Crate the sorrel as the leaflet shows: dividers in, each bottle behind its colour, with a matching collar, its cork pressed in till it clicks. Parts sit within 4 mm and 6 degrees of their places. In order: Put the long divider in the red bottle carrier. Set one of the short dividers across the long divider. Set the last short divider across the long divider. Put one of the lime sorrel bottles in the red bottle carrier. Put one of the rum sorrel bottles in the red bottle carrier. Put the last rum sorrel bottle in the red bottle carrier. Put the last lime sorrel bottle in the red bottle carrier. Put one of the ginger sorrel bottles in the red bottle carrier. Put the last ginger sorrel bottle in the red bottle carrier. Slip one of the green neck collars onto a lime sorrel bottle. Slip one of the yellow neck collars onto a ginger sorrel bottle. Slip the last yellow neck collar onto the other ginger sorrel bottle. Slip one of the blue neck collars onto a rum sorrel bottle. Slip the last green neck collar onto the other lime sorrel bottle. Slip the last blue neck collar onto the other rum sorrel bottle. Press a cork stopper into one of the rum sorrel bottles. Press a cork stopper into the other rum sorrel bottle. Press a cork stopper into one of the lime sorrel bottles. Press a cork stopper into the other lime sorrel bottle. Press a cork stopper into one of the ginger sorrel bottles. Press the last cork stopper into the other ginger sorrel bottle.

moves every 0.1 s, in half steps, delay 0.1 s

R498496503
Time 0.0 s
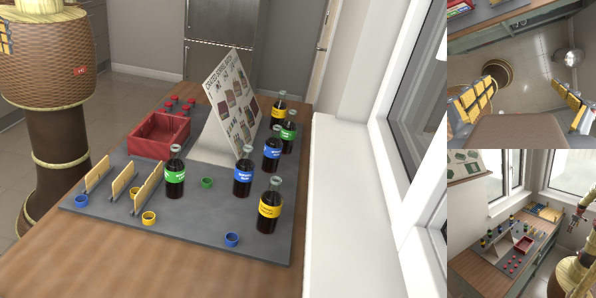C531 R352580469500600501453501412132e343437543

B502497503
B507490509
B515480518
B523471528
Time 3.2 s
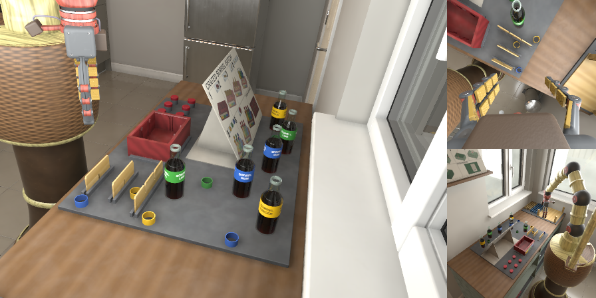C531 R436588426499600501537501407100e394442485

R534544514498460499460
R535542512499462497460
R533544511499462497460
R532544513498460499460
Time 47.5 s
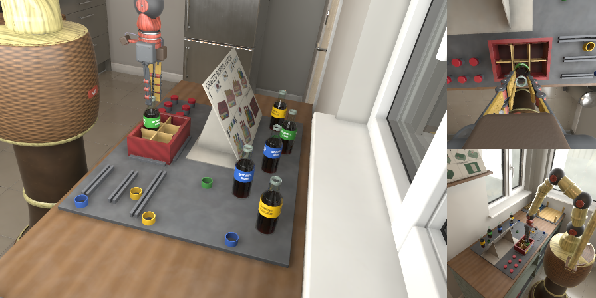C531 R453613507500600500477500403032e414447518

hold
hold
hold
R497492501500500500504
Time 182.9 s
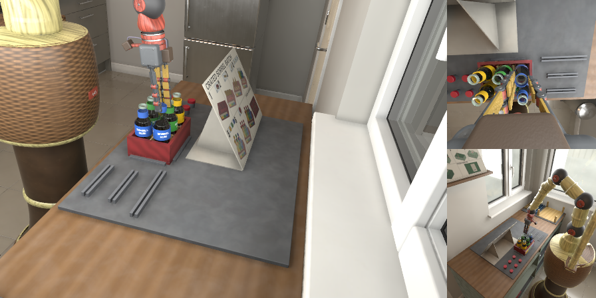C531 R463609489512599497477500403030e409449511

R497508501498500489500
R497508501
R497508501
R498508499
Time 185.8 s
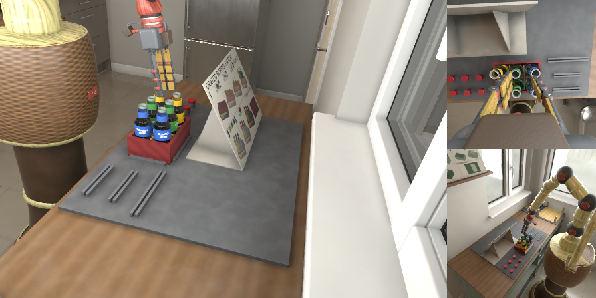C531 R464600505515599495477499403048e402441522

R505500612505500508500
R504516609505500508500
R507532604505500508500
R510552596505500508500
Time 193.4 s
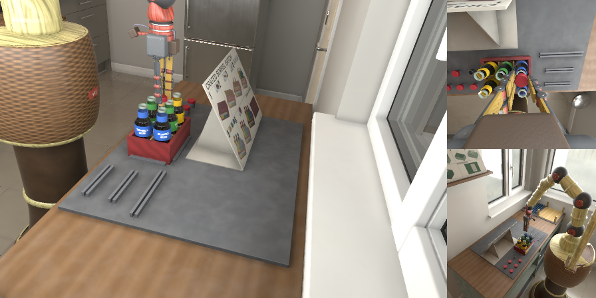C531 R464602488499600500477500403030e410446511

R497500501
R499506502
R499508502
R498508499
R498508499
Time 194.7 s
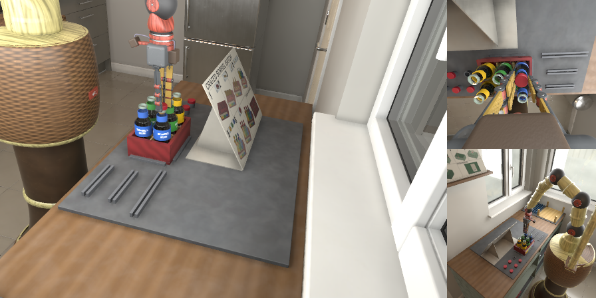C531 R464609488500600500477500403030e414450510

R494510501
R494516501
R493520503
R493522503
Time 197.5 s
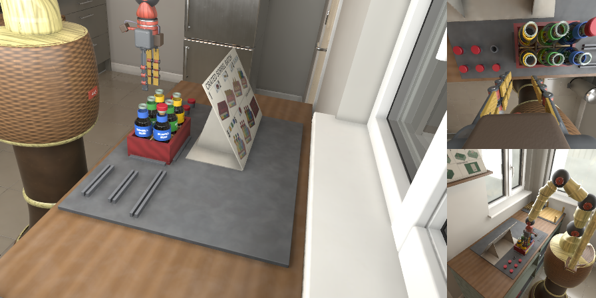C531 R447612532499600499477498403049e406444532

R512574574
R516576572
R519574567
R520570558
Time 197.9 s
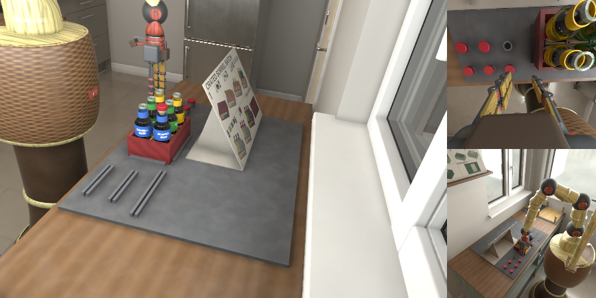C531 R450628548499600498477498403049e420457543

R513556539
R506540520
R503518507
Re496516495
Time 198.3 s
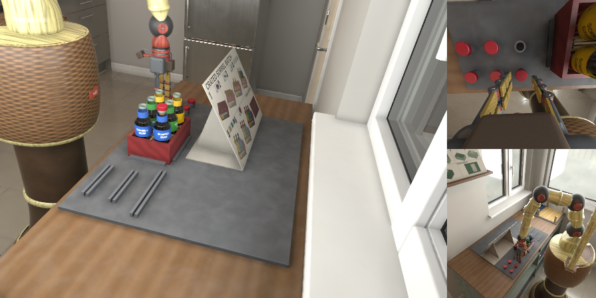C531 R453640555499600499477499403049e428468550

R498498499
hold
hold
hold
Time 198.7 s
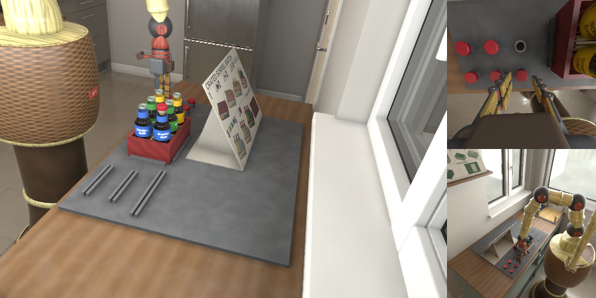C531 R453640556500600500477499403049e428469550

hold
hold
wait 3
R498496496
hold
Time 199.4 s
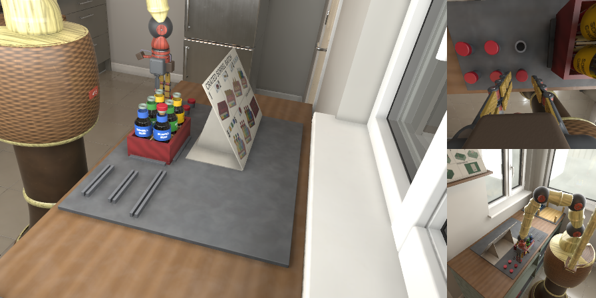C531 R453640555500600500477499403049e428469550

hold
hold
R499506497
R500514496
R499522494
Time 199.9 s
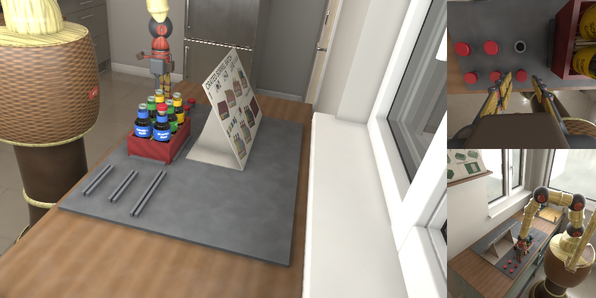C531 R453641555500600500477499403049e429471550

R498522496501500498460
R497518498501500498460
R500508500501500498460
hold
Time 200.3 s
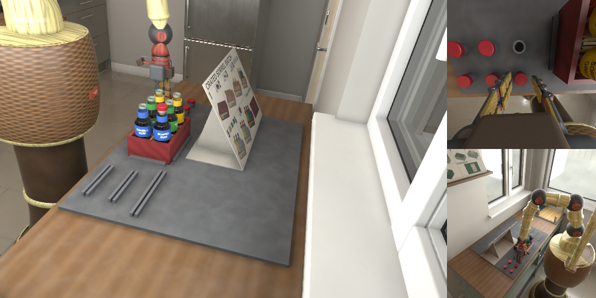C531 R453646555500600500477500403049e431474550

R498498499
R499498497500500500460
R499498497500500500460
R498496499500500500466
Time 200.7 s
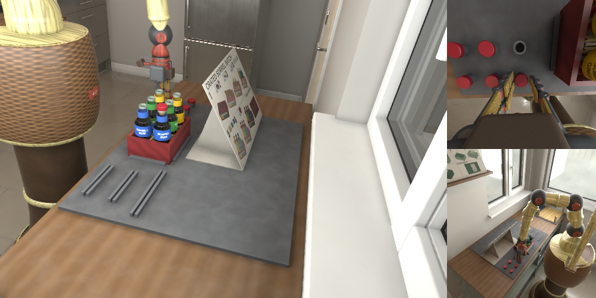C531 R454646555500600500477500403034e431474550

hold
hold
hold
R495476497
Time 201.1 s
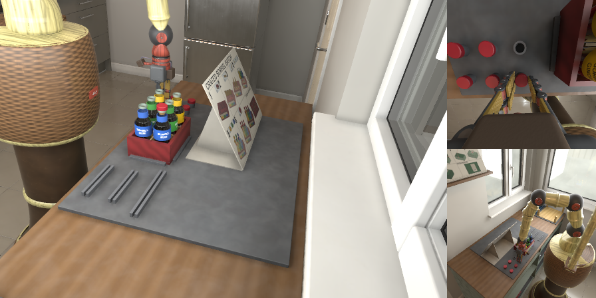C531 R454646555500600500477500403031e431474550

R494456494
R489442484
R483440468
R477432447
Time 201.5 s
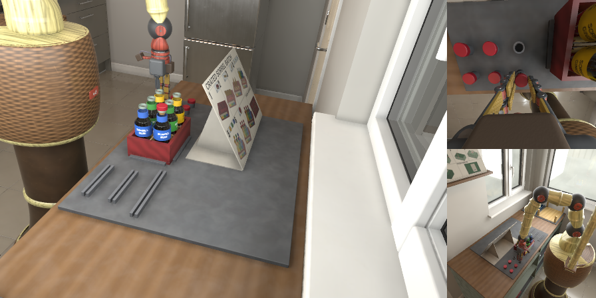C531 R453639554500600500477500403031e427468548

R473422433
R472418425499500502500
R471416422
R475416420
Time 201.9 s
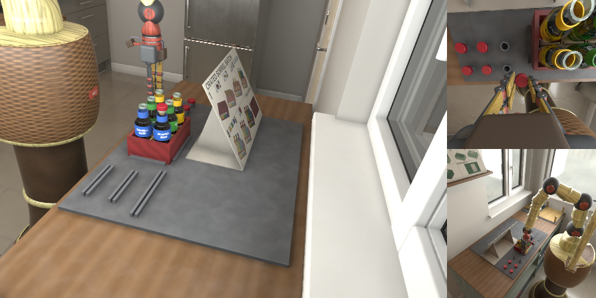C531 R448623541501600501477501403031e415454538

R482418420
R491426414
R499436405
R508452394
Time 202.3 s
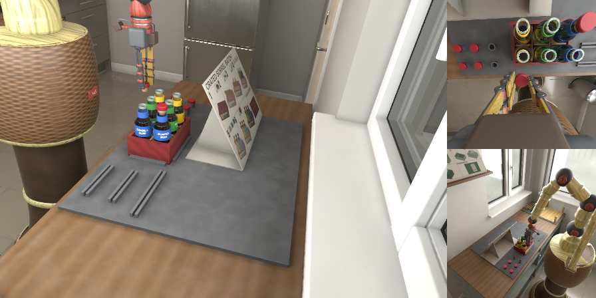C531 R444606524501600501477501403031e400442528

R516468389
R517484390
R519496399
R513510430
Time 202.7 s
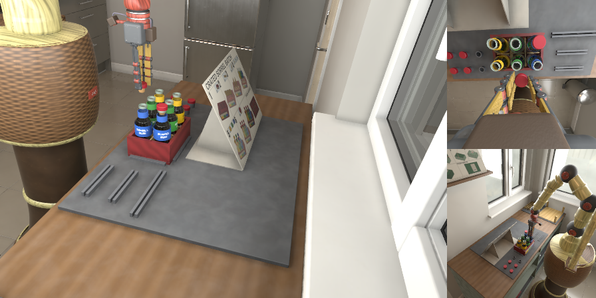C531 R447599502500600502477502403031e397439519

R507518462
R501514487
hold
hold
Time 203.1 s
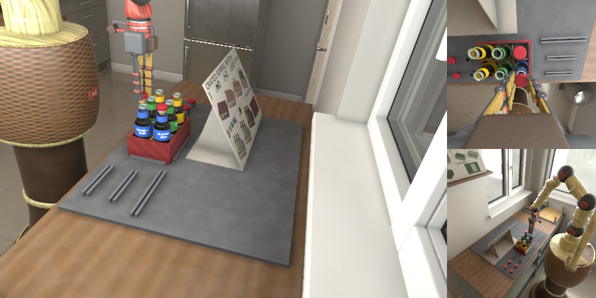C531 R449602492500600501477501403031e401442513

hold
hold
hold
hold
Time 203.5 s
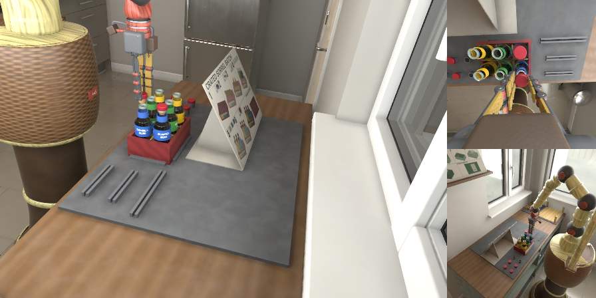C531 R449602492500600500477500403031e401442513

R500498500
hold
hold
hold
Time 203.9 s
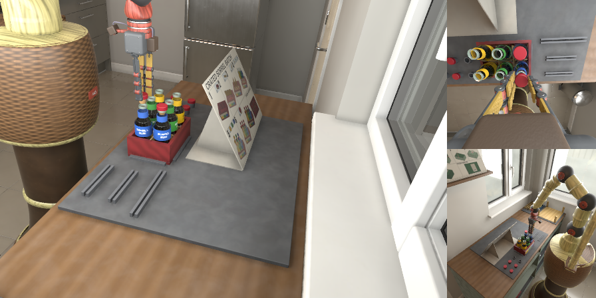C531 R449602492500600500477500403031e401442513

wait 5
R497496501
hold
hold
hold
R497500501
R500504500
R500508500
R498508499
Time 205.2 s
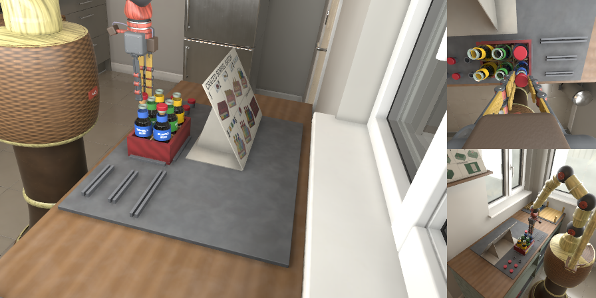C531 R449603492500600500477500403031e402443513

R497508501
R497508501
R497508501
R497508501
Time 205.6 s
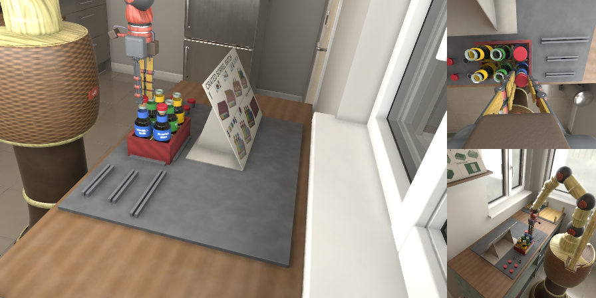C531 R449606492500600500477500403031e404444512

R497510501
R498510499
R497508501
R497508501
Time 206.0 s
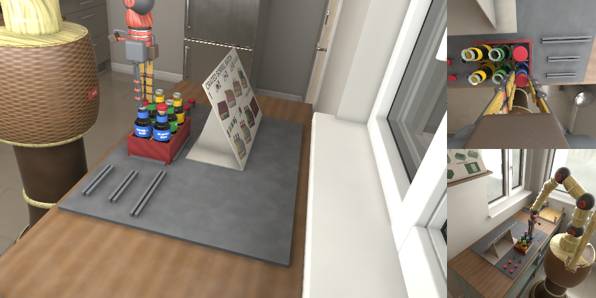C531 R449608492500600500477500403031e405446512

R494510501
R494514501
R494520501
R493524503
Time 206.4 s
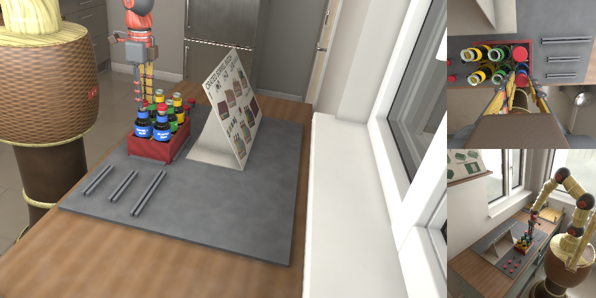C531 R449609492500600500477500403031e406446511

hold
hold
R494514501
R496504500499500502515
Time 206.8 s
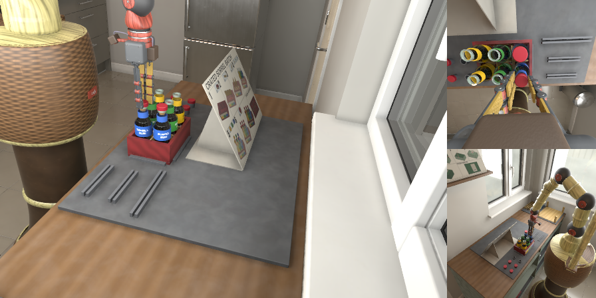C531 R449609492500600500477500403031e406446511

hold
R496502500500500500500
hold
hold
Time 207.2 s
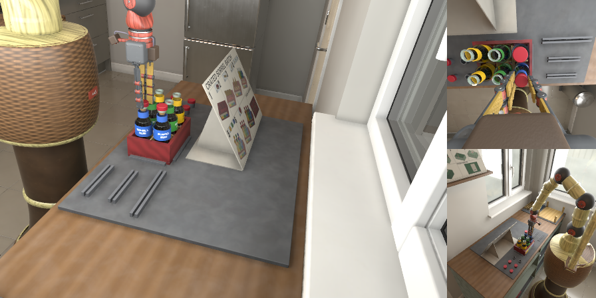C531 R449609492500600501477501403033e406446511

R497498501
hold
hold
R497494501
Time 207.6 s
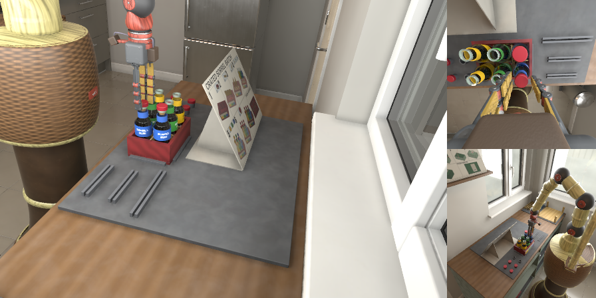C531 R449609492500600500477500403046e406446511

R497478501
R499460502
R504454512500500500503
R510460530
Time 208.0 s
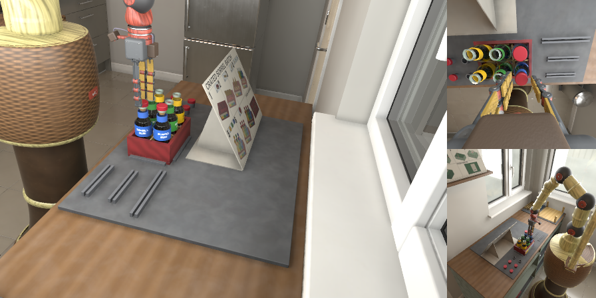C531 R449605492500600500477500403046e403444513

R523474557
R535488579
R541500592
R541506597
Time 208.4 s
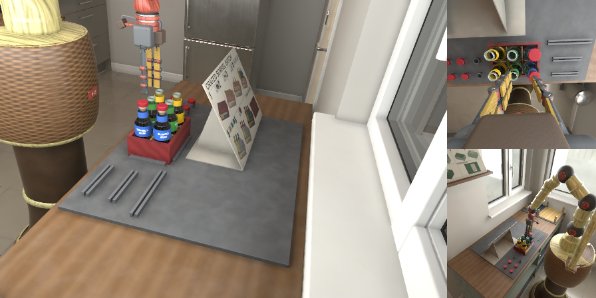C531 R455600505499600499477499403049e404441522

R539512596
R537516595
R537524592
R535534591
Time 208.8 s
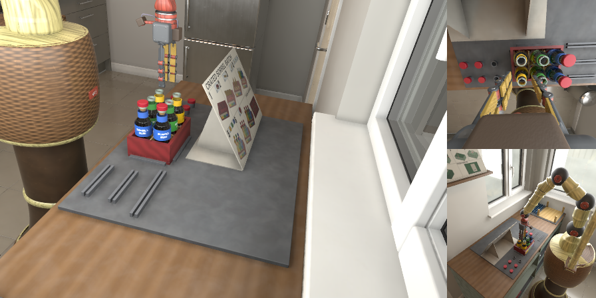C531 R464603526499600499477498403049e411445531

R528548586
R522558580
R517564577
R514568575
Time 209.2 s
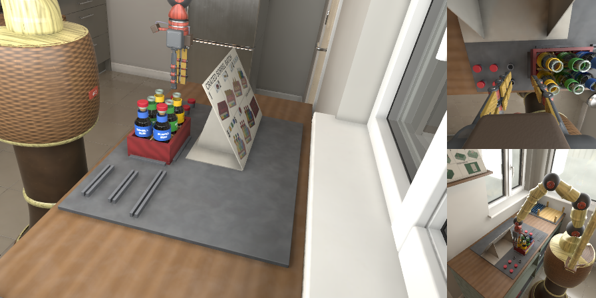C531 R470613542499600498477498403049e419452538

R512570574
R512568574
R513566570
R509564560
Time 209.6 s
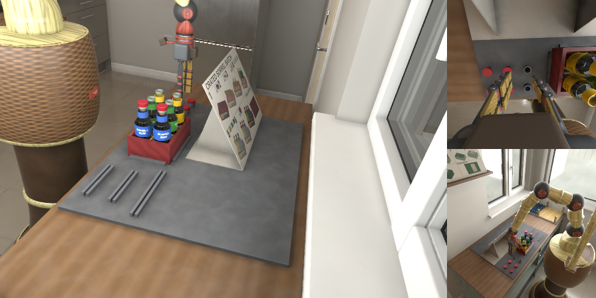C531 R474628558499600499477498403049e430463549

R505552541
R502536520
R500516504
hold
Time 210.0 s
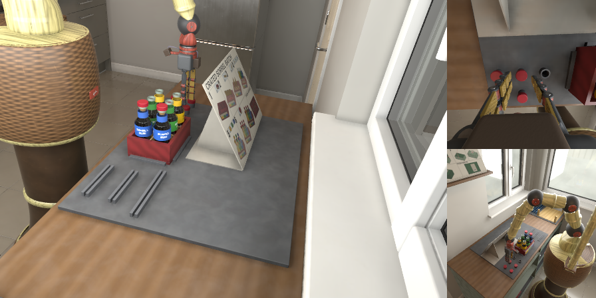C531 R476639568499600499477499403049e435473556

hold
hold
hold
hold
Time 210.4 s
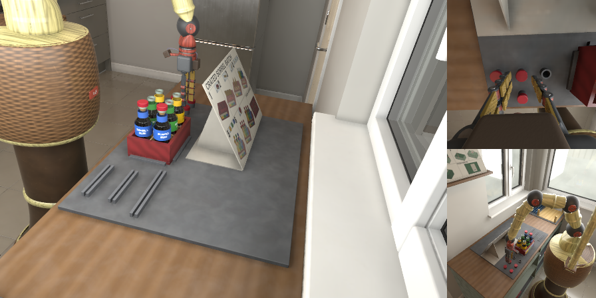C531 R476640568500600500477499403049e436474556

hold
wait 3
R497496498
R498496496
hold
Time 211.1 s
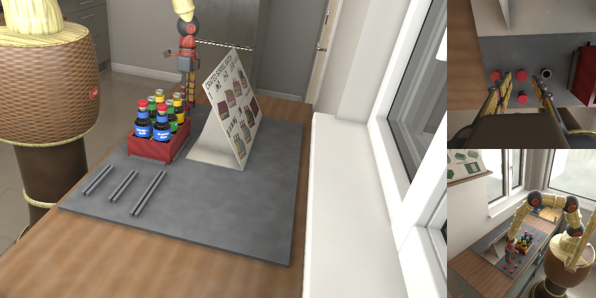C531 R476640568500600500477499403049e436474556

hold
hold
R498506496
R498514496
R498522496
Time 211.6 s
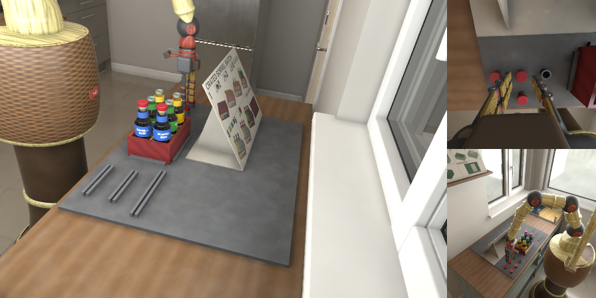C531 R476641567500600500477499403049e436474556

R499522497501500498460
R497518498500500500460
R497510498500500500460
hold
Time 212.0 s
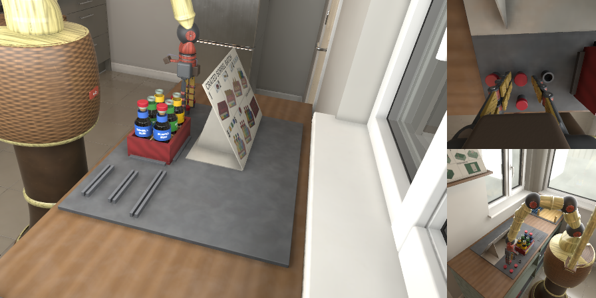C531 R476646567499600500477499403046e438479557

R498498499501500498460
R498496499501500498460
hold
hold
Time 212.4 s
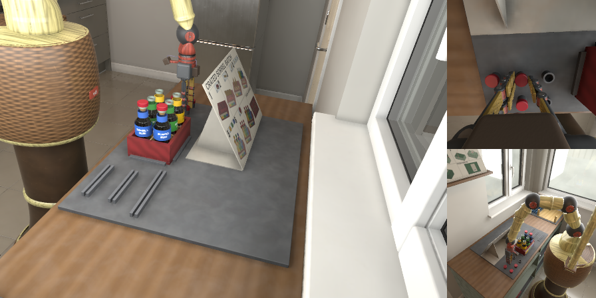C531 R476646567500600500477500403031e438479556

hold
R498478496
R498458496
R496448488
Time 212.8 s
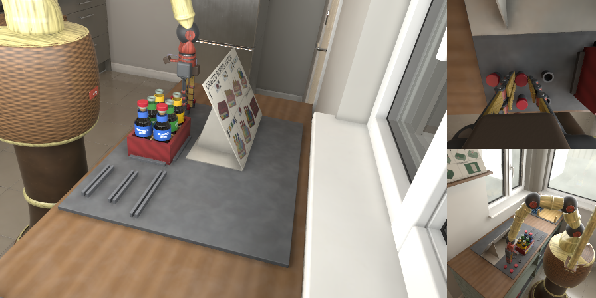C531 R476643567500600500477500403031e437476556

R494446475
R491440454
R490432437
R489428427
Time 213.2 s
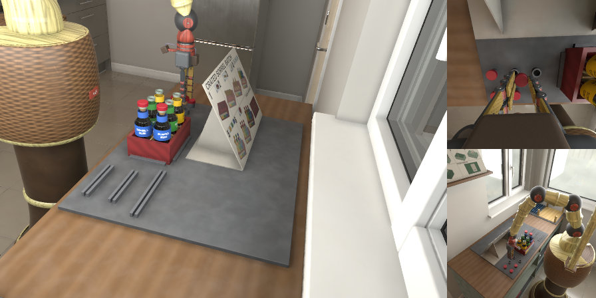C531 R475632560500600500477501403031e433468551

R486426425
R485426427
R485426427
R488426426
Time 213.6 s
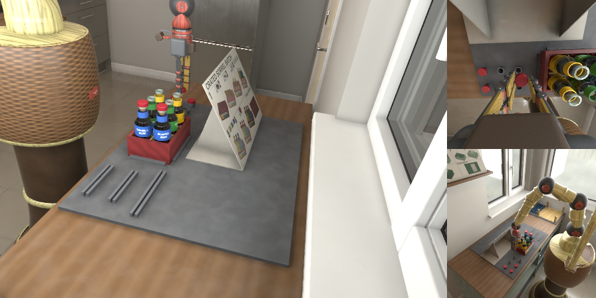C531 R472617545501600501477501403031e424456541

R487426423
R488432419
R488440414
R486456406
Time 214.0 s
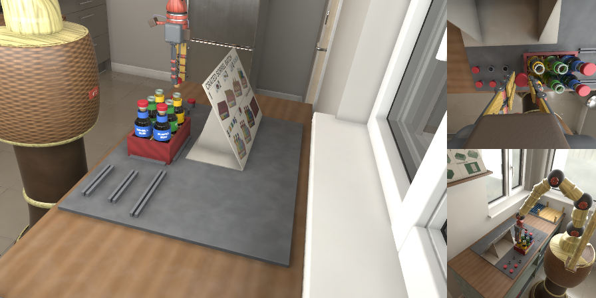C531 R470602528501600501477501403031e413446532

R489474401
R490494404
R491510414
R494520442
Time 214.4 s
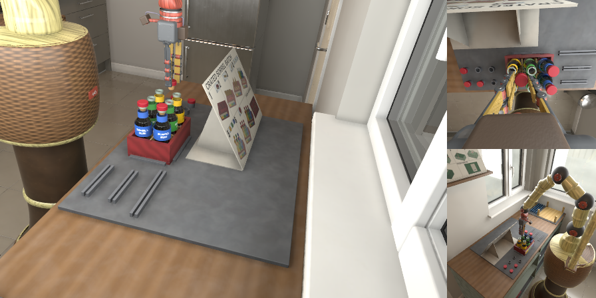C531 R468598508500600502477502403031e408443522

R497522472
R495514492
R498502499
hold
